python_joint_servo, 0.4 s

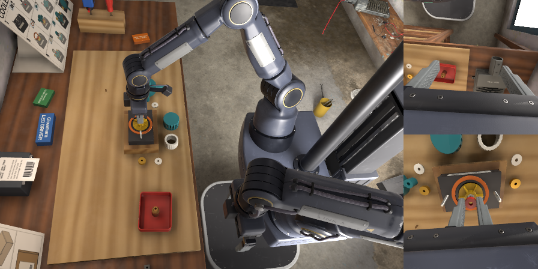R joints -13 38 -13 90 -15 54 10, 514 -204 125, 0 0 -100, -1 100 0, 20. L joints -27 -9 -8 115 -21 81 23, 296 217 299, 0 0 -100, 0 100 0, 110. Torso joints 514. Base. Camera 491 411 1013, -17 -51 -84, -99 12 12
right.servo_j([-0.220, 0.663, -0.233, 1.570, -0.259, 0.949, 0.180])
right.gripper.move(0.020)
left.servo_j([-0.470, -0.162, -0.143, 2.010, -0.358, 1.420, 0.407])
left.gripper.move(0.110)
torso.move(0.514)
base.move(0.000, 0.000, 0.000)

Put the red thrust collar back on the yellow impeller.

right.servo_j([-0.215, 0.674, -0.234, 1.575, -0.259, 0.932, 0.180])
right.gripper.move(0.000)
